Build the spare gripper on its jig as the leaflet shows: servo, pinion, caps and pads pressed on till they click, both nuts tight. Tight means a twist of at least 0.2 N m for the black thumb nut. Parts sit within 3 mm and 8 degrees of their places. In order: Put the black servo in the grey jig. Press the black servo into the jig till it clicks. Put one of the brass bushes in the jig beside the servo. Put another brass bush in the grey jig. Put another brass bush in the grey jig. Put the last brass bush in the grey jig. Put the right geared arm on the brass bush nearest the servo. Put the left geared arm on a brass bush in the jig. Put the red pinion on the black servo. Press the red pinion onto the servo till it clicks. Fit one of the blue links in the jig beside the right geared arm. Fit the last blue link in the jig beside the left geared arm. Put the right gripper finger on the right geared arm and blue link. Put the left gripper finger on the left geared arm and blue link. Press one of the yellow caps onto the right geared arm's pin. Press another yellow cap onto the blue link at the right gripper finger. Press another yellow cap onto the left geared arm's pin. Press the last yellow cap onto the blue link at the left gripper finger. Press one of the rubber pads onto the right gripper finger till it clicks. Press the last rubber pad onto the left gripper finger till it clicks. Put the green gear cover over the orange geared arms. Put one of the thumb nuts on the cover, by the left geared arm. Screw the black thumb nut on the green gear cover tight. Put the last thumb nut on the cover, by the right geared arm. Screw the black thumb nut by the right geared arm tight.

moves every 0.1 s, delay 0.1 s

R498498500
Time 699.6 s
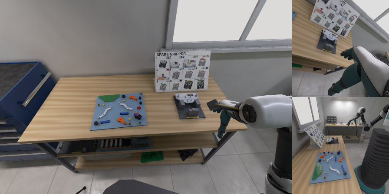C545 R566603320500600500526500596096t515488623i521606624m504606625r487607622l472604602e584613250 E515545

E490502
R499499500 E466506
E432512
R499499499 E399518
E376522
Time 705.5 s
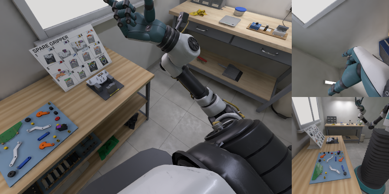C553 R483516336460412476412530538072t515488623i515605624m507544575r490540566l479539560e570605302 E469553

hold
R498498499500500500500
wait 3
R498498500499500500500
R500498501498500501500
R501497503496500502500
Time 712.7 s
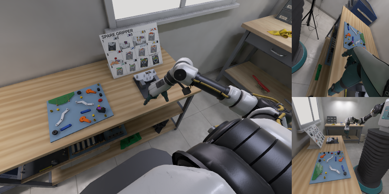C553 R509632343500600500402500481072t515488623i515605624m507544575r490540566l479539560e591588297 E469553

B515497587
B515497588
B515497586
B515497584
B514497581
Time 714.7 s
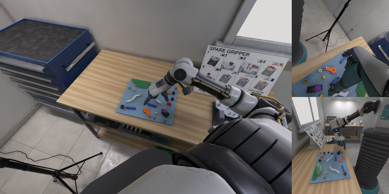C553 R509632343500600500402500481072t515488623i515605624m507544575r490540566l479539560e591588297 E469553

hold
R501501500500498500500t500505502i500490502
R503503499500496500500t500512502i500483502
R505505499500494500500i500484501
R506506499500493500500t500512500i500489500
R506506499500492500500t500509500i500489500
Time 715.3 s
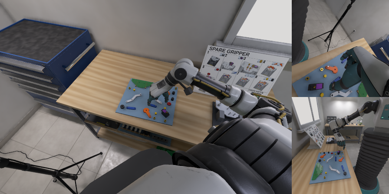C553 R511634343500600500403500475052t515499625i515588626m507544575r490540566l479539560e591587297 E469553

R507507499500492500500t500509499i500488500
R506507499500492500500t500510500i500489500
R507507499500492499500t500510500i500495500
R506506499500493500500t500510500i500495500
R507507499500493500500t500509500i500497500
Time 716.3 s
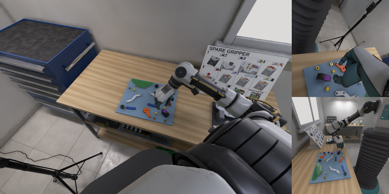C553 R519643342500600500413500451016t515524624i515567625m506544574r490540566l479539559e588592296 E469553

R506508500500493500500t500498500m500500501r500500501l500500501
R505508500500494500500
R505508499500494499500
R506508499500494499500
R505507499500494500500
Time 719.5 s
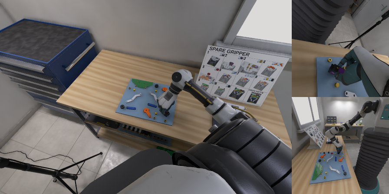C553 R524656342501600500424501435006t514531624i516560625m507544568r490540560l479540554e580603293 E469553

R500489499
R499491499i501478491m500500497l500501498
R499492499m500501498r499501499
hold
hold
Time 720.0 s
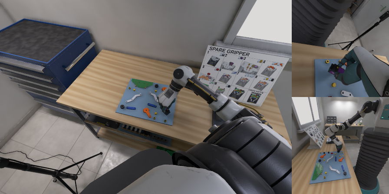C553 R524651342501600500424501435006t515531624i515560626m507544564r490541557l478541552e583599295 E469553

Rt504522492m500500499r500502499l500501499
hold
hold
B500500497
B500500486
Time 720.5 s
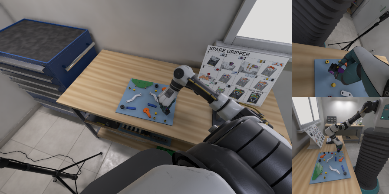C553 R524650342501600500424501435006t517531624i516560626m507545563r490543556l478542550e583599295 E469553

B500500471
R500498499t501521492 B500500455
B500500443
B500500433
R499498499 B500500427
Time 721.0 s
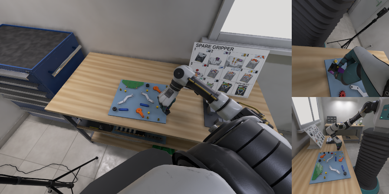C553 R524650342501600500424501435006t516531624i516560626m507545562r490543556l478542550e585599292 E469553

B500500424
B500500424
B500500428
B500500437
B500500448
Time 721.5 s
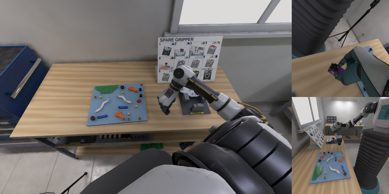C553 R524650342500600500424501435006t516531624i516560626m507545562r490543556l478542550e583599295 E469553

B500500463
B500500478
hold
hold
hold
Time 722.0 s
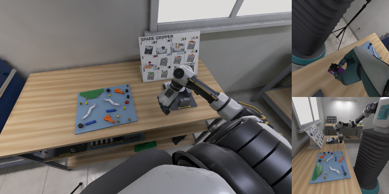C553 R524650343500600500424501435006t516531624i516560626m507545562r490543556l478542550e583599295 E469553

R502494507500508496500 B500500500
R506490514500517493500
R510485523501527490500
R513484527501532489500
R514482530501535489500
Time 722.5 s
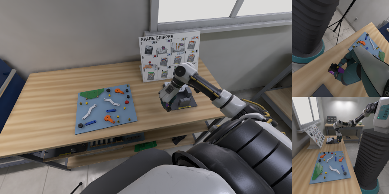C553 R528646349511599499410509457006t516531624i516560626m507545562r490543556l478542550e587593297 E469553

R515482531501536490500
R515484531502536491500
R516486532503537493500
R516488532504537495500
R516489532505537496500
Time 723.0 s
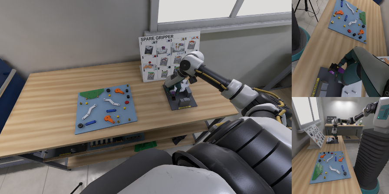C553 R536639363522597491404523513006t516531624i516560626m507545562r490543556l478542550e591584300 E469553

R517491533506537498500
R518494534506537499500t501521493
R520497535507537501500
R519499535509537503500
R520501535510536505500
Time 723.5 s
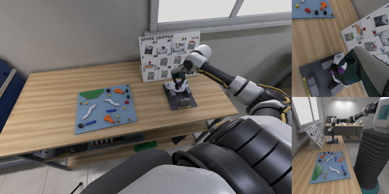C553 R546636382515598487437520575006t516531624i516560626m507545562r490543556l478542550e592582300 E469553

R519503534511534507500
R517505529511529507500
R513507523509522506500
R507512513506513503500
R502517504
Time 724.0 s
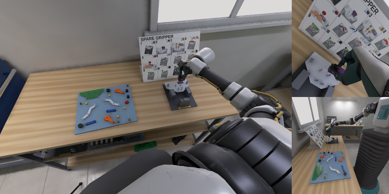C553 R554639398500600499480501598006t515531624i516560626m507545562r490543556l478542550e587590299 E469553

R499520499
R499519498
R498512499
R499504499
hold
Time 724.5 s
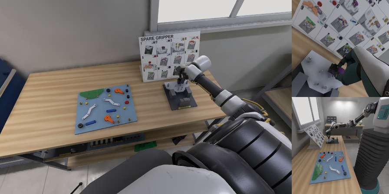C553 R555647398500600500482500598006t515531624i516560626m507545562r490543556l478542550e583597297 E469553

hold
hold
hold
R500497498
hold
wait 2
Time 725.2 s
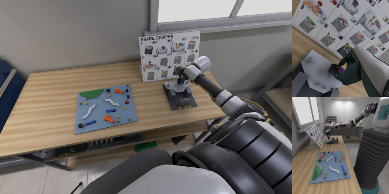C553 R555647398500600500482500598006t515531624i516560626m507545562r490543556l478542550e584596297 E469553

R500498500
R501499503
R501500504500501501500
R500500505
R501500504
R500501504
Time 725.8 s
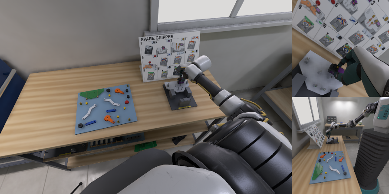C553 R555648400499600500483500599006t515531624i516560626m507545562r490543556l478542550e582597298 E469553

R500503502
R500504500
R500503499
R500504499
R499504499
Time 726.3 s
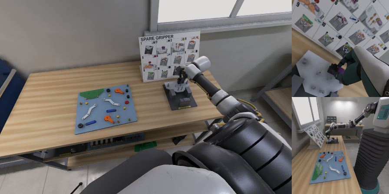C553 R556650401499600500483500599006t515531624i516560626m507545562r490543556l478542550e580599299 E469553

R499504499
R499504499
R499504499
R499504499
R500504499
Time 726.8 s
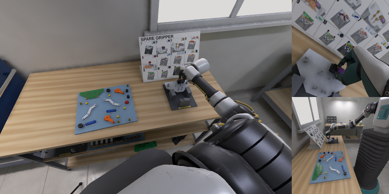C553 R556653401499600500483500599006t515531624i516560626m507545562r490543556l478542550e578601298 E469553

hold
R499499499
hold
hold
R499499499t501518494i503481492
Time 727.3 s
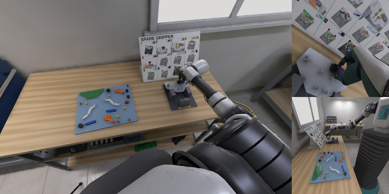C553 R556654401499600500483500599006t515531624i516560626m507545562r490543556l478542550e578601298 E469553

Rt500508498i501492497
Rt500499500i500501500
R500497499t500497500i500503500
R500494499t501496500i500504500
R500491499t501494500i500508500m500499504r500498504l500498503
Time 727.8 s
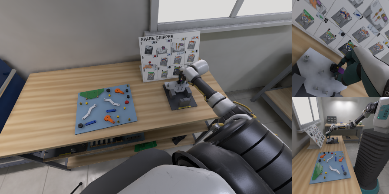C553 R556654401499600500483500599010t515528624i515562626m507545562r490543556l478542550e578601298 E469553

R499490499t500496500i500506500r500499503l500499503
R499490499t499506500i500495500m499499511r500498510l501497509
R501492499t500506500i500494500
R503494500t500506500i500494500l501499505
Rt500505500i500494500
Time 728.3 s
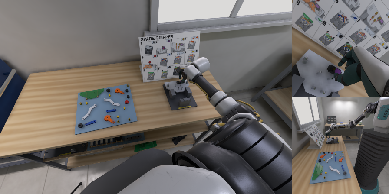C553 R556651401500600500483500599008t515529624i516563626m506543573r490541566l479539559e580599299 E469553

Ri501494500
Rt500504500i501493500
Rt500505500i501493500
Rt500505500i501494499
Rt500505500i500496499
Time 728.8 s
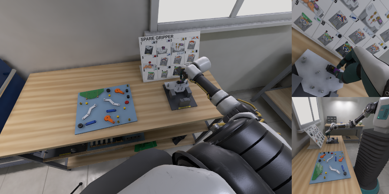C553 R557651401499600500483500599000t515536625i517554626m506543574r490541566l479539560e580599299 E469553

Rt500505500
Rt500505500
Rt500506498i501494498r500500499
Rt500506498i501493498m501500497r500500497l500500497
Rt500504498i501494498
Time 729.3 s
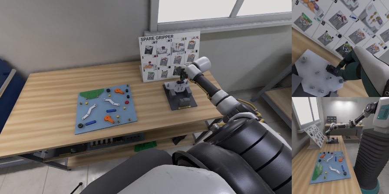C553 R557651401499600500483500599000t515540625i517552626m506543574r490541566l479539560e580599299 E469553

R499499499m500500497r500500497
R499501499m500500497r500500497l500501498
R499503499
R499504499i501496499m500500498
R500504499l501500499
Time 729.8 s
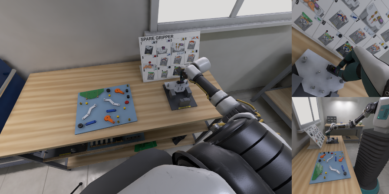C553 R557652401499600500483500599000t515540624i517551625m506543569r490541562l478540556e579599299 E469553

R500504499r500501499
R500506499t501512496i502488496
R500509499t502520492i503480491m500501498r500501498l500501499
R500511499t503522491i504478490m500500497r500501497l500501498
R500512499m500500497
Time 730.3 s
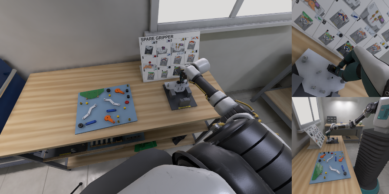C553 R557653402499600501483499598000t515540624i518549625m506544568r490542560l479540555e579600300 E469553

R500500501t502519493i502484493m500500497r500501498l500501498
Rt502511497i501493497m500501499l500500499
R500500501t502510498i501494498m500500501r500499501l500500501
R499500498t503517494i502487494m500500503l500499502
Rt504525490i504479490m500500501r499500500l501500500
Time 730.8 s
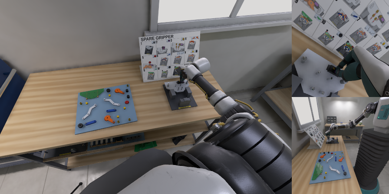C553 R557652402499600500483500599000t514540625i517550625m506544565r490542558l478541553e579600299 E469553

Rt503522491i503481491m500501499l500500499
Rt504522491i504481491m500500497r500501498l500501498
Rt503512495i502490496m500500497r500501498l500501498
R500498499t502504498i500498499m500500497r500501498l500501498
R500490498t502503498i501498499m500501500r499500500l501500500
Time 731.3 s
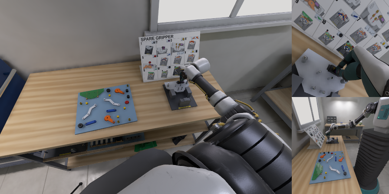C553 R557653402499600500483500599000t513541624i518550625m506544563r490543556l478542551e579600299 E469553

R500480498i500498499m500500503r500499502l501499502
R500473499t502512496i501489496m500499504r500499503l501499503
R499475499t503520492i503481491m500499502r500500501l500499501
R499484499t503521491i503479490m500500499r500501499l500500499
Rm500501498r500501498
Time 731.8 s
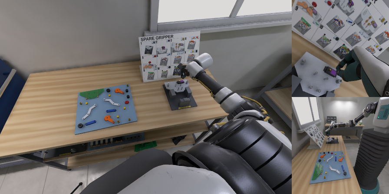C553 R557644401499600500483500599000t512542623i517550625m506544566r490542558l478541553e584594299 E469553

Rt505521492m500501498l500501499
Rt506521492m500501498r500500499l500501499
Rt505512496i502491497m500500497r500501498l500500499
Rt505509497i502495498m500500499l500500499
Rt503493501i501510502m500496511r500500499l500500499
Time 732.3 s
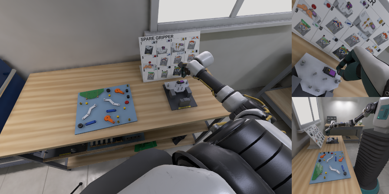C553 R557643401499600500483500599000t512543623i518551626m506545562r490543556l478542551e584594299 E469553

Rt500475503i501529503m499507542r500498502l501500501
Rt500452501i502546500m499543559r500496505
Rt501452498i506544497m501558548r500499506l501497505
Rt502468496i505525496m501547520r500499508l500498505
Ri503511497m500522502
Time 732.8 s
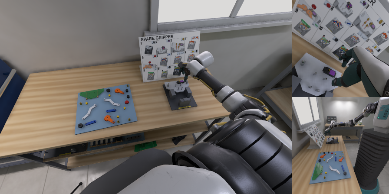C553 R557643401499600500483500599084t514495625i522600626m506588626r490541561l479540554e584594300 E469553

Rt501495499i501504499m500513499l500500502
Rl501500502
Rr500500501
Rt500502501i500497501m500499500l501500503
R494498495t500512502i500488502m500488500l500500502
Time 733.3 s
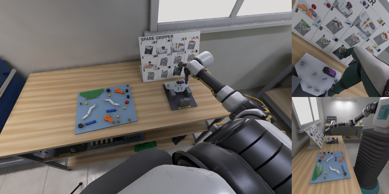C553 R557643401499600500483500599096t515487623i524607624m506606625r490540566l479539558e584594300 E469553

R486497490500498500500i500485501
R475495486500496500500t500514501i500488500m500488500
R466494484501495500500i500490499m500488500
R460495485501494500500i500488500m500488500
R458496486501494500500t500503498i500488500m500488500
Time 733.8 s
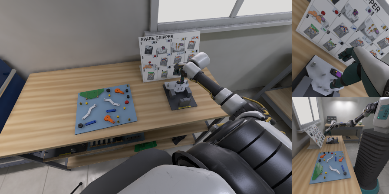C553 R548642397499600501479499598071t515504626i524589625m506590625r490540566l479539560e584596298 E469553

R457496489501493500500t500509499i500488500m500488500
R457498491501493500500t500511500i500488500m500488500
R457501492500493500500t500512500i500488500m500488500
R457503493500494500500t500511500i500495500m500495500
R458505495501494500500t500511500i500495500m500495500
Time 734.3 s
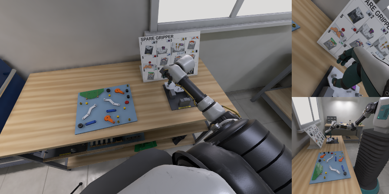C553 R527642392499600502467498595040t515515624i524569625m506571626r490540566l479539560e569609296 E469553

R458507497501494500500t500510500m500496500
R457507498501494501500t500501500
R457507499501494501500t501508498i499494499m500493498r500500498l500500498
R458508500501494500500t500503499i500498499m500498499r500500499l501500500
R459508502501494500500t501510498i499496499m500497499r500500498l500500499
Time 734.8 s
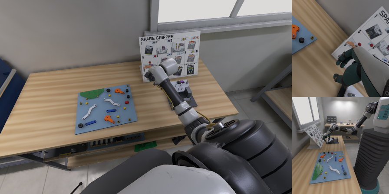C553 R506645391498600503458496591022t515526624i524563625m506563625r490540566l479539559e546619296 E469553

R459509503501494500500t500500501i500503501m500503501r500500501l500500501
R459509504501494500500t500501500i500501500m501500500r500501500
R458509505501494501500t499497502i501503501m500503501r500500501
R459509507501494501500
R460509508502494501500
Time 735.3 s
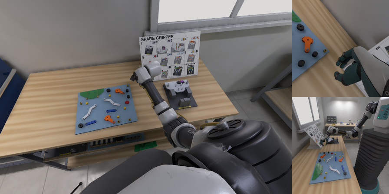C553 R483651394497600504447495585018t515530624i524563625m506563625r490540566l478539559e522618298 E469553

R460509509502495500500
R465508510501496500500
R472508510501496500500
R483505507
R493501502
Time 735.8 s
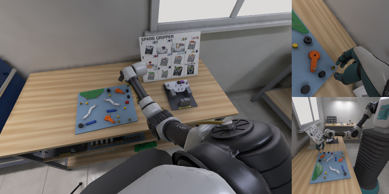C553 R466657399497600505440494580020t515529625i524564626m506565625r490540566l478539560e509612303 E469553

hold
R500498499
hold
hold
R499504499500499501500
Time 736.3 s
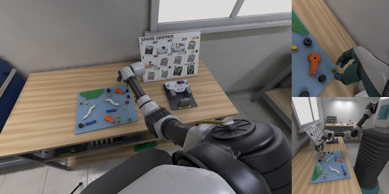C553 R465657400497600505440494580020t515529625i524564626m506565625r490540566l478539560e509612304 E469553

R499510500
R500512500
R500509499
R500506498
R499504498t500508500i500494500m500495500
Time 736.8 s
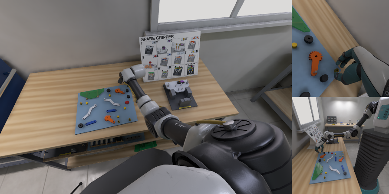C553 R465662400496600505440493580020t515529625i524564626m506565625r490540566l478539560e509612304 E469553

R499502499
Rt500508500i500493500m500495500
R500499499t500507499i500493499m500495499
Rt500504499i500493499m500497499
Rt500505498i499498499m500498499
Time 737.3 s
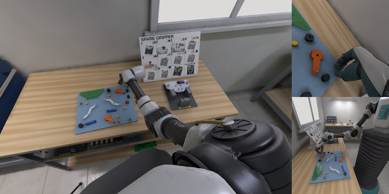C553 R465664400496600505440493580006t515537625i524556626m506560626r490540566l478539560e509611304 E469553

Rt500509497i499498499m500497498r500500499l500500499
Rt501510497i499499499r500500497l501500497
Rt501508498
R500494498i499497499m500496499r500500497l501501497
R500490498t500507498r500500497l500500498
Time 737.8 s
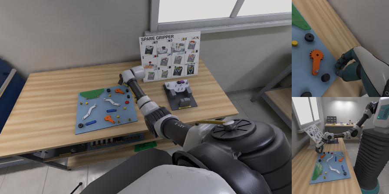C553 R465664400496600505440493580003t515539625i524555625m506560625r490540563l479539557e509611304 E469553

R500486499
R500485499m500495498r500501498l500501498
R499489499
hold
Rr499501499
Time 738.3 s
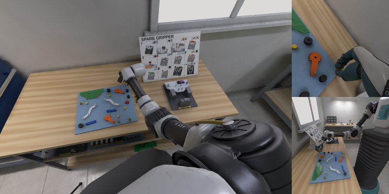C553 R465659400496600506440493580003t515539625i524555625m506560626r490541560l479540554e509612304 E469553

R500498499
hold
R507495498500498500500
R518491497500495501500
R533487497500491500500
R545483496500488500500
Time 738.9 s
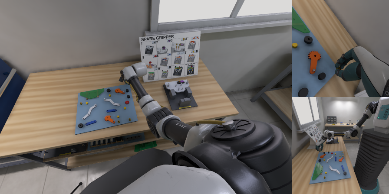C553 R470657399495600505436493577003t515539625i524555625m506560626r490541559l479541554e516613304 E469553

R551481495500486500500
R554480495500486500500t500508498m500494498r500501499l500500499
R554481495500486500500t500509497r500501498
R554482495500485500500i499496499r500501498l500501498
R553483495499485501500r500501498
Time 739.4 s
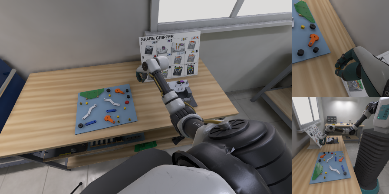C553 R493649398495600505422493562003t515539625i524555625m506559626r490542558l478541553e537613306 E469553

R554483495499485501500m500494497
R555484495499485500500i499496498l500500499
R556485495500485500500
R556488495500485500500
R556494495500485500500
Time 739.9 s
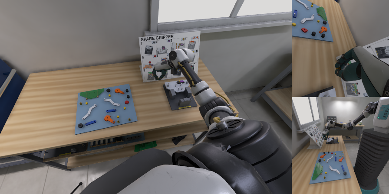C553 R519642395493600503408493539003t515539625i524555625m506559625r490543556l478542551e564601310 E469553

R555500495499486500500t500508497i499497499m500495498
R555505495499486500500t500507498i499498500
R549508496500487500500m500496498r500500501l501500501
R540511496500489500500
R525509497500492500500i499497499r500499501
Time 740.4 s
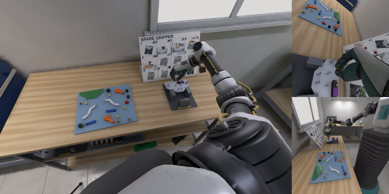C553 R549644393493600501401493514004t515539625i524555626m507559625r490543557l478542551e574589314 E469553

R511504497
hold
hold
R499498498
Rr500500501l500499501
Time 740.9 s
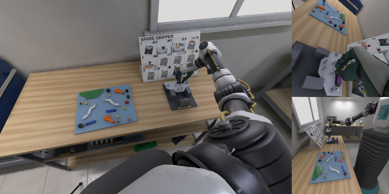C553 R554646393493600500401493509004t515539625i524555626m507559625r490542558l478542552e572588316 E469553

hold
hold
R498498498
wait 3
R500496498
R500495498
